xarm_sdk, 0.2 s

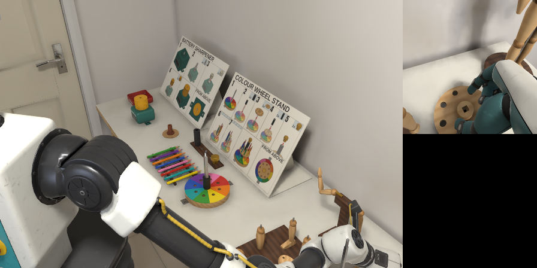R 358 -710 851, 47 -1 -88, -3 -100 -1, 27, tips 15 17 124, 15 76 126, 6 43 74, -10 40 66, -22 39 60. Base. Camera -432 -502 1746, 79 25 -55, 27 -96 -5
arm.set_servo_cartesian([358.5, -710.1, 851.3, -179.7, -28.4, -1.8])
arm.set_gripper_position(243)
arm.move_thumb(14.6, 17.4, 124.1)
arm.move_index(15.0, 76.4, 125.5)
arm.move_middle(5.9, 43.4, 74.0)
arm.move_ring(-10.3, 40.3, 65.7)
arm.move_little(-21.8, 38.7, 60.0)
base.move(0.0, 0.0, 0.0)

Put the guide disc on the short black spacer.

arm.set_servo_cartesian([358.7, -712.4, 845.3, -180.0, -28.6, -1.4])
arm.set_gripper_position(240)
arm.move_thumb(14.6, 17.3, 124.1)
arm.move_index(14.9, 76.6, 125.6)
arm.move_middle(5.8, 43.5, 74.2)
arm.move_ring(-10.4, 40.2, 65.2)
arm.move_little(-21.5, 38.6, 60.0)
base.move(0.1, 0.0, 0.0)
